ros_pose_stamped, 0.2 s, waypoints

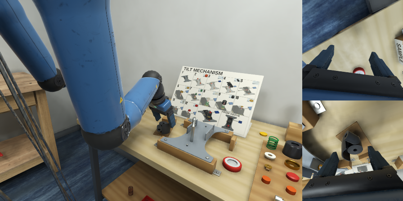R 534 -90 63, 42 -5 -91, 13 99 0, 78. L 551 301 97, 12 2 -99, 79 -60 8, 94. Base. Camera -44 -455 407, 74 58 -34, 62 -78 2
right_pose: {position: {x: 0.5343, y: -0.0905, z: 0.0631}, orientation: {x: 0.061, y: 0.974, z: -0.013, w: 0.216}}
right_gripper: {position: 0.0780}
left_pose: {position: {x: 0.5513, y: 0.3009, z: 0.0975}, orientation: {x: 0.894, y: 0.445, z: 0.056, w: 0.018}}
left_gripper: {position: 0.0940}
base: {forward: 0.0000, left: 0.0000, turn_left: 0.000}

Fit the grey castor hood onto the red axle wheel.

right_pose: {position: {x: 0.5343, y: -0.0905, z: 0.0431}, orientation: {x: 0.057, y: 0.975, z: -0.012, w: 0.216}}
left_pose: {position: {x: 0.5509, y: 0.3009, z: 0.0978}, orientation: {x: 0.894, y: 0.445, z: 0.056, w: 0.018}}
base: {forward: -0.0002, left: -0.0002, turn_left: 0.000}
